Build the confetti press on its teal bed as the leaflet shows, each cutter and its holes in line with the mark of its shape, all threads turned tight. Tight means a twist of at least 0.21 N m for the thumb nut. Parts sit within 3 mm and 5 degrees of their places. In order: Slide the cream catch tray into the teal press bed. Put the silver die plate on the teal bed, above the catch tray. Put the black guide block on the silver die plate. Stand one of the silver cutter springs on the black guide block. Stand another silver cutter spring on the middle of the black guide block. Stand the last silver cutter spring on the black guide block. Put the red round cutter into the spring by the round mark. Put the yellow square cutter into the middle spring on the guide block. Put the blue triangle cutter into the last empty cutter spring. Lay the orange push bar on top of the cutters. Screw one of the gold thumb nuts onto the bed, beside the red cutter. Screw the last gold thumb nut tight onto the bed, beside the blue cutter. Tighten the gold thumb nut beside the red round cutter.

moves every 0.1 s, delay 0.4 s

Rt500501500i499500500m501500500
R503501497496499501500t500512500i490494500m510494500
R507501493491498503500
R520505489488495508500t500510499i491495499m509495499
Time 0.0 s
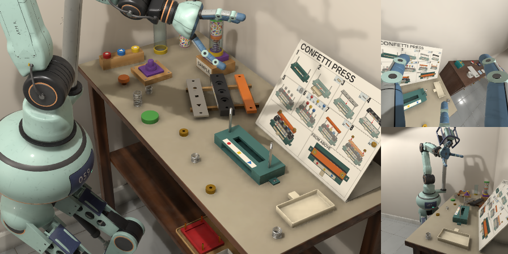C536 R523670580594529483483500402142t500418647i571541647m429541647e382627600

R537512486485493514500t500507499i491495499m509495499
R546519484487492516500t500506500i490494500m510495500
R545522485491493516500t500505500i490494500m510494500
R542525486493493516500t500506500i489494500m511494500
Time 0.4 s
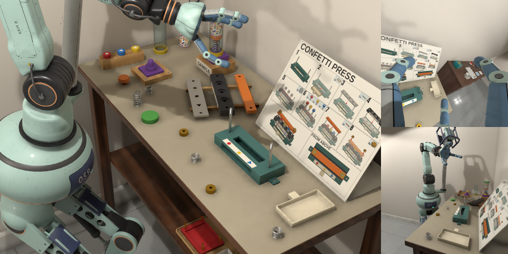C536 R526671578594531483485490402125t500429647i561535647m439535647e384627600

R542531485494493517500t500507500i490494500m510494500
R544539482495493518500t500508500i490494500m510494500
R542544481497494518500t500509500i496497500m504497500
R535546482498495518500t500509500i496498500m504497500
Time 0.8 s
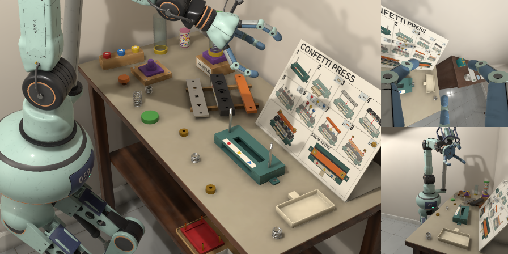C536 R544680571585550486501472404102t500437647i550529647m450529647e406626597

R530548482498495518500t500509500i497498500m503498500
R527552481498495519500t500501500i498499500m502499500
R522555481499495518500t500507499i488493498m512494498
R516556482499496518500t500505500i499499500m501499500
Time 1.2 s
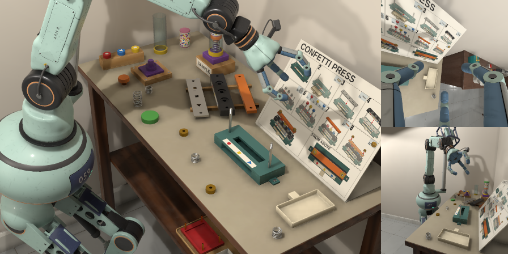C536 R562698563570571491519469407081t500448646i540523647m460523647e433632591

R511557482500496518500t500509499i491495498m509495498
R506559483500496518500t500501501i504503501m496502501
R501560485501497518500
R497555487501498516500
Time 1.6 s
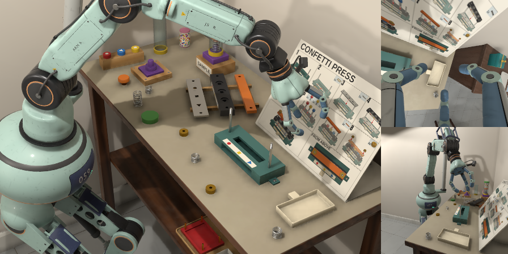C536 R572722555547588494534475409065t500455646i533519646m467519646e458648583

R493550489501498515500t500499500
R492538492501498512500
R493529494500499509500
R495517497500500505500
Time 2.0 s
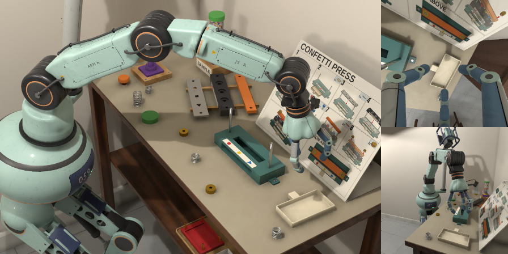C536 R573748548521598497544488411066t500458647i535520647m465520647e476671577

hold
hold
hold
hold
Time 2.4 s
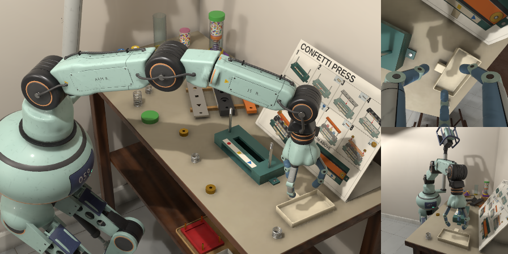C536 R570762544506600498547496412068t500457647i536521647m464521647e484690573

R500500500
R500502500t500506500i495497500m505497500
R500510499t500512500i489494500m511494500
R500518499t500512500i489494500m511494500
R500521499t500513500i489493500m511494500
R500519500t500504499i496497499m504498499
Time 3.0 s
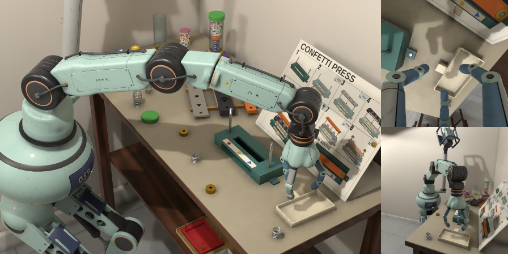C536 R569764544504600499547497412068t500457647i536521647m464521647e485691573

R499513500t500508497i490494496m510494496
R500506500t500503499i497498499m503498499
R500503500t500508498i493495498m507495498
Rt500509498i494494498m506494498
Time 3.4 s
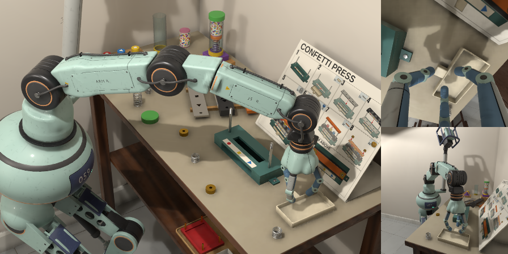C536 R569770544504600499547497412042t500471647i525515647m475514647e485693572

Rt500510497i493493497m506493497
Rt500511497i494492497m506492497
Rt500512496i493492496m507491496
Ri492491496m508491496
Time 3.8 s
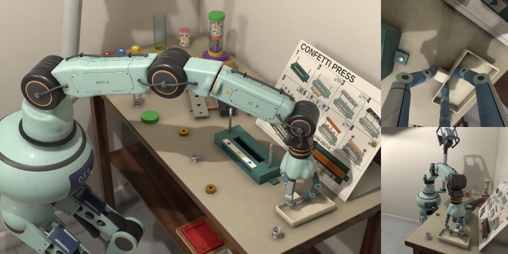C536 R569773544504600499547497412035t500473646i520513646m480514646e486694572

Rt500513495i491490495m508490495
Rt500514495i491489495m509489495
Rt500515494i490488494m509488494
Rt500516494m510488494
R500500500
R500491500
R498481499500498500500t500515494i492488494m508488495
R488474496500492500500
R476474493500486500500t500515494i494488495m505489495
R467479492500479500500m505489496
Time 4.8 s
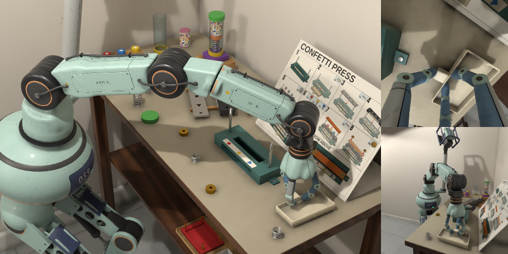C536 R569774544504600499547497412030t500474646i518512645m483512645e486694572

R462486492500474500500i495489496m504489496
R461491495500472500500i495488496
R463494498500471500500m504488496
R465495502500470501500
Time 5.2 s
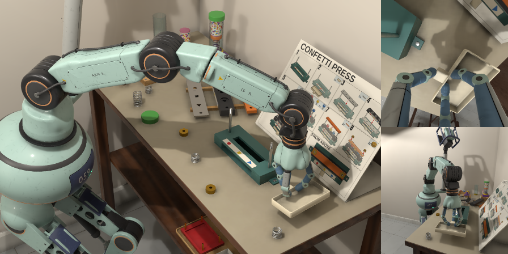C536 R562763542505600499560497420030t500473647i517512645m483512645e481683572

R466495505500470501500
R468495509500471500500i489492494m511492494
R469494512500470500500
R470494517500470501500
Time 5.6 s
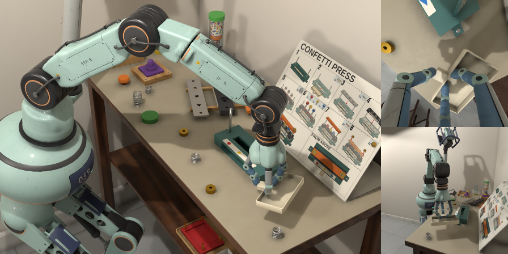C536 R545759541505600501588496453030t500473647i517511645m483511645e470665572

R472494521500471501500
R474494527500471501500t500514495i494492496m506492496
R475495532501471501500
R477497538501475501500
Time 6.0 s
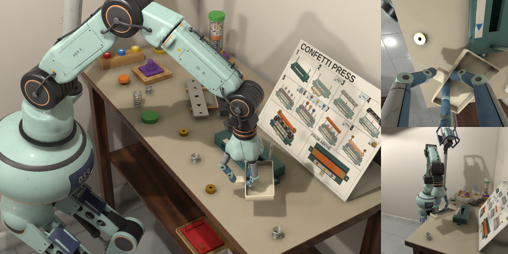C536 R533758544504600502599496491027t500473647i515512644m485512644e461653575

R480501541500480500500t500513495
R484508539500489500500m505493497
R489513532t500512496i495493497
R494516520
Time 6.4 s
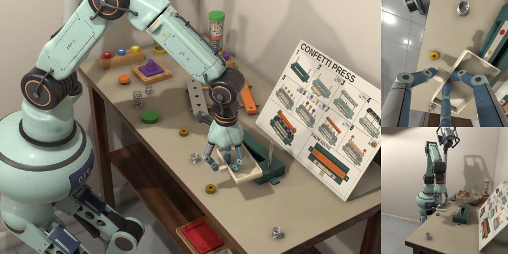C536 R520755558502600504592497539026t500473647i514512644m486512644e453645581

R498516509
R499510502
R500503500
Ri496493497m504493497
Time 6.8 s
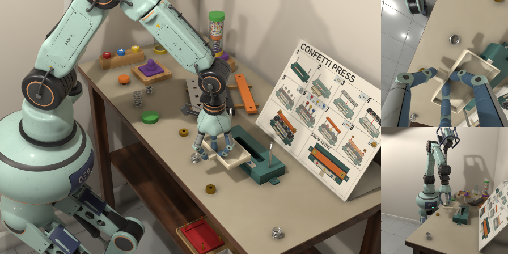C536 R514759574502600503586497551026t500473647i514512644m486512644e449640587

Rt500511496
R500500500500499501500i496494497
R501500499497499505500
R503501499494499508500
R502503499496499506500
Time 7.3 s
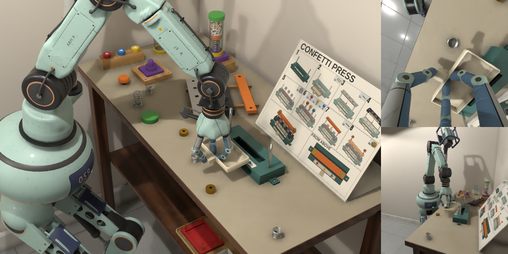C536 R513763575501600504586497551027t500473647i514512644m486512644e451642587

R500505499
R500505499
R500505500
R500505500
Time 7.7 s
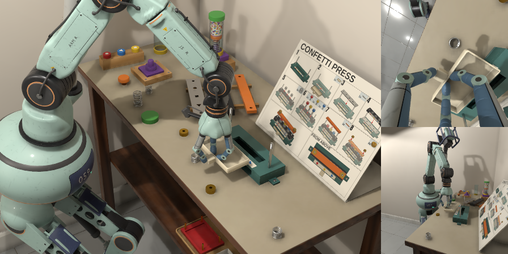C536 R514763575496600501585503552027t500473647i514512644m486512644e453643587

R500506500
R500506500
R500505500
R500505500
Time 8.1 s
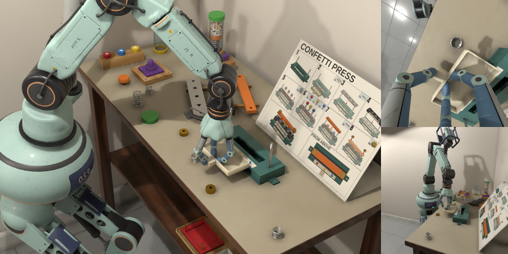C536 R514765574493600499585507552027t500473647i514512644m486512644e455645587

R500505500
R500505500
R500506500
R500506500
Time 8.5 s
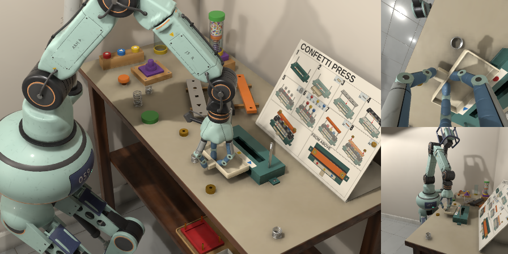C536 R514768574493600499585507553027t500473647i514512644m486512644e457646587

R500505500
R500505500
R501504501
R503502502
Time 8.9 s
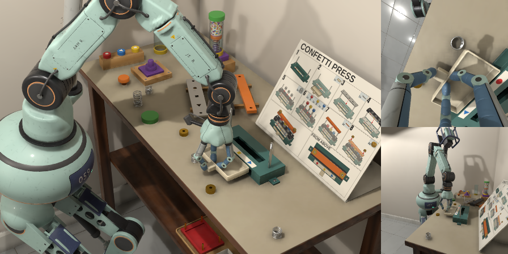C536 R514770574493600499585507553027t500473647i514512644m486512644e458647587

R504500503
R505500503
R505500503
R504500503
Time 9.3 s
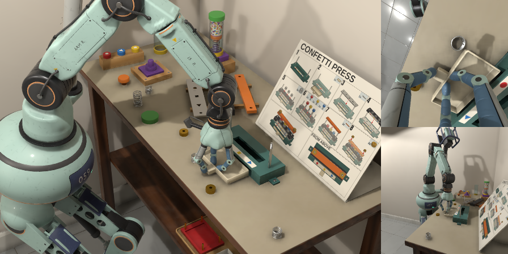C536 R514772574493600499585507552027t500473647i514512644m486512644e459648586

R504500503
R505500503
R505500503
R505500503
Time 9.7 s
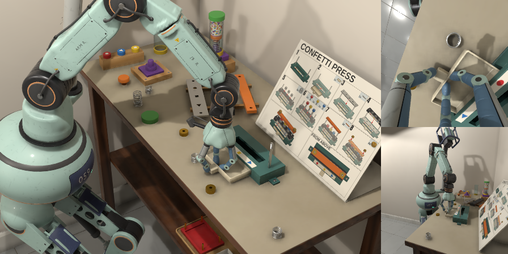C536 R516773576493600499585507552027t500473647i514512644m486512644e460649587

R505500503
R505500503
R505500503
R505500503
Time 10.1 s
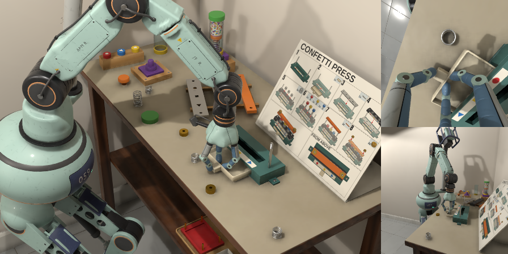C536 R518773577493600499585507553027t500473647i514512644m486512644e461650587

R504500503
R504500503
R505500503
R505500503
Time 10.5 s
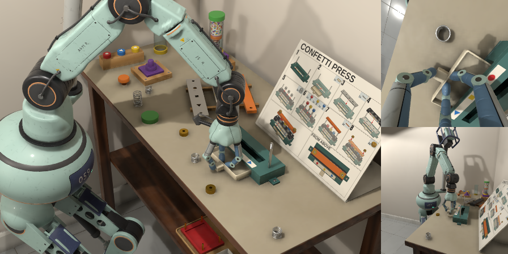C536 R520773578493600499585507552027t500473647i514512644m486512644e463651588

R503500502
hold
hold
Rt500510497m503494498
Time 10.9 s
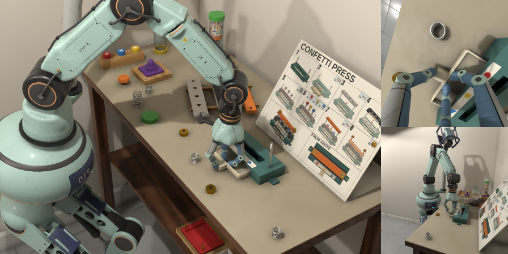C536 R522773580493600499585507552027t500473647i514512644m486512644e464652588

Rt500504499i498498499m501498499
Rt500499500i501500500m499500500
Rt500497500i503501500m498501500
Rt500496499i504502500m496502500
Rt500489499i516507501m484507501
Ri515506502m484506502
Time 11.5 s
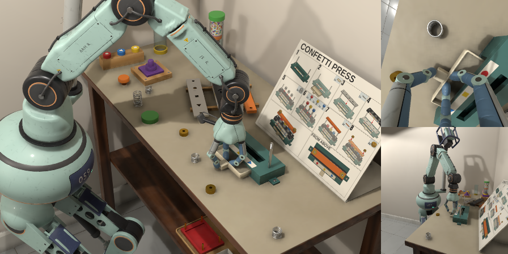C536 R523773580493600499585507552027t500473647i514512644m486512644e464652589

Rt500495500i512504502m488504502
Ri506501501m494501501
R499498500500500495500t500501500m497500501
R499497499500500489500t500501500
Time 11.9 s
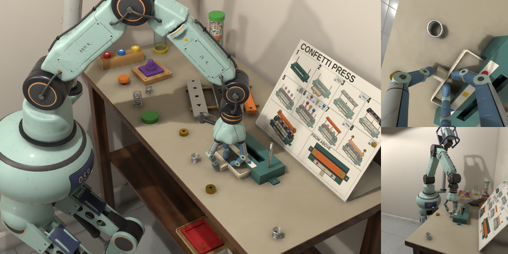C536 R523773580493600499585507552035t500468647i517514644m483514644e464652589

R498496499501502484500
R497497499502504482500
R497497498501507482500
R498497497500510484500i501500500
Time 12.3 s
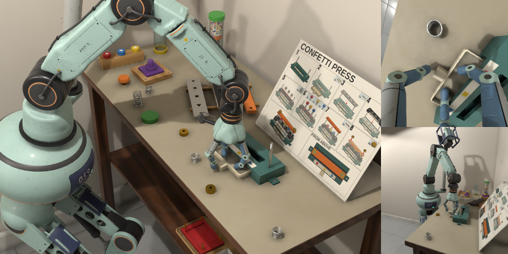C536 R523773580496600499585504552059t500461646i532519646m468519646e463651589

R499497497500513485500
R500498497501513486500
R501498498503513486500
R501498498504514487500
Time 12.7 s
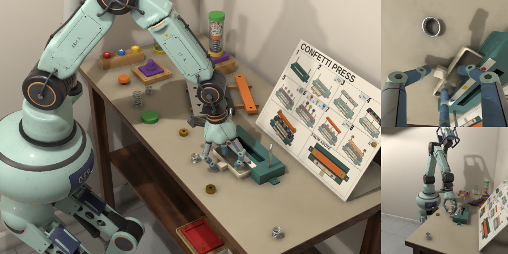C536 R523771580521598499586482547059t500462646i532519646m467519647e454644589

R501497498504514487500
R502497498505514487500
R503497499507514488500
R505498500508513488500
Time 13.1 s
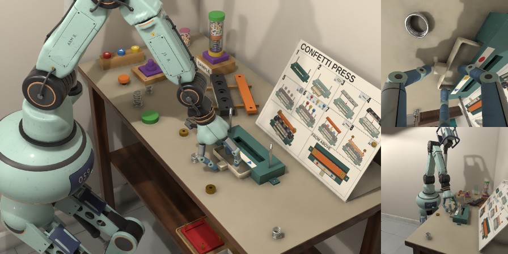C536 R524770578541591495588462529060t500462646i533519646m467519647e450641589

R508499502507511490500
R511499505507509494500
R512500506505506497500
R511500505503502499500
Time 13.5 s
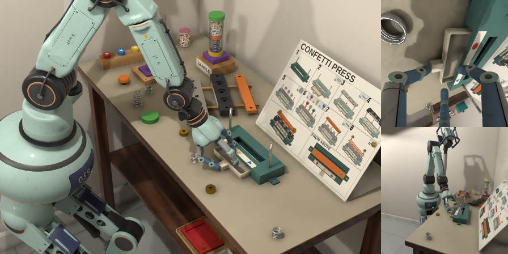C536 R525768577556582491583444507060t500462646i533519646m467519647e449640589

R506500504
hold
hold
R502500501
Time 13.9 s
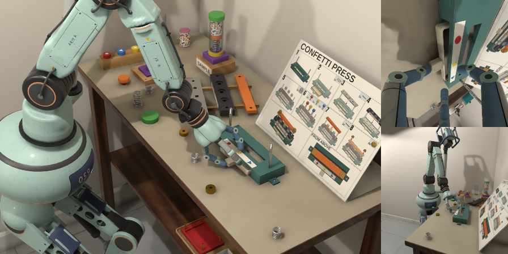C536 R529768579563577490576436490060t500462646i533519646m467519647e452642589

hold
R502500501
hold
hold
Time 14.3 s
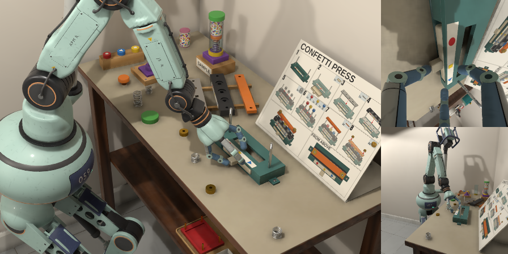C536 R531768580563577491576436489060t500462646i533519646m467519647e452642589

R502500501t500502500
R503500502
hold
Rt500503500
Rt500504500
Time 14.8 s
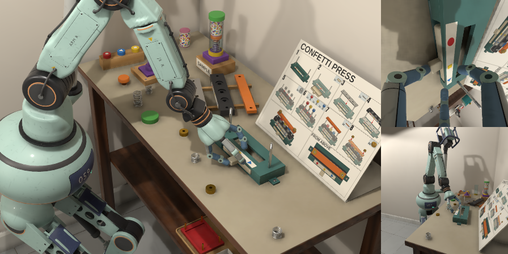C536 R531768580563577491576436490061t500461646i533519646m467519647e452642590

hold
R501499501t500497500i506504500m494504500
R497492499t500484500i515509500m484509500
R490483498t500482500
R476476506501499500500t500487499
R466473519501497502500t500497499i504502500
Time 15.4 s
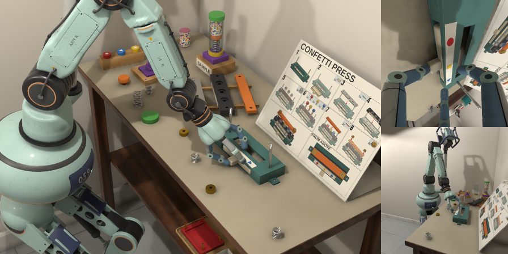C536 R532767580563577491576436490061t500460647i533519646m467519647e452642590

R464479534503495504500t500501500
R468488545506494505500
R475495553507493505500t500501500
R481500558508492504500
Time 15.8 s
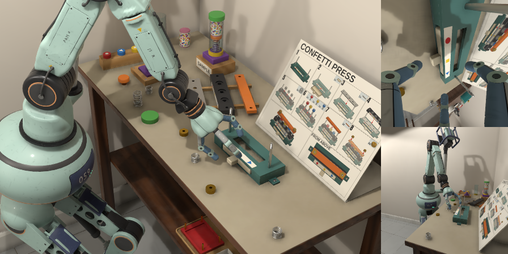C536 R524759582563577493576436490095t500442647i547527646m452527647e444637591

R487503561508491503500
R493505562508491503500
R497507561507492506500
R499508561505492511500
